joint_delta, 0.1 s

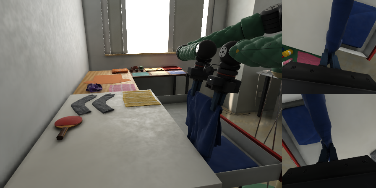R joints 61 44 -76 129 59 -96 -9, 593 -102 1022, 19 0 -98, 98 -1 19, 7. L joints 81 42 -98 128 64 -82 -1, 594 79 1020, 19 -1 -98, -98 0 -19, 9. Torso joints 822. Base. Camera 976 632 1285, -15 -94 -32, -99 16 -2

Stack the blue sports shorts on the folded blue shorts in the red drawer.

R487502481509437512508497 L488499483510435506523497 B500500500
